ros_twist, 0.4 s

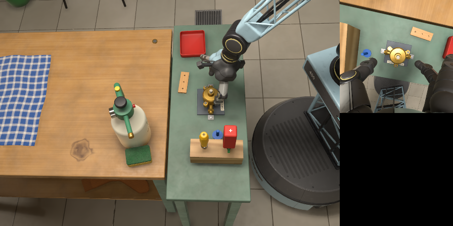R 509 -155 139, 24 -5 -97, -21 -98 -1, 103, tips 0 -65 176, 30 123 158, 0 61 178, -30 122 159. Camera 786 477 1315, -6 -44 -89, -95 31 -9

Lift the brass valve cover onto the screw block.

twist: {linear: {x: -0.024, y: -0.009, z: -0.039}, angular: {x: 0.06, y: 0.19, z: -0.29}}
gripper: {position: 0.103}
thumb: {thumb_x: 0.000, thumb_y: 0.000, thumb_z: 0.000}
index: {index_x: 0.000, index_y: 0.000, index_z: 0.000}
middle: {middle_x: 0.000, middle_y: 0.000, middle_z: 0.000}
ring: {ring_x: 0.000, ring_y: 0.000, ring_z: 0.000}
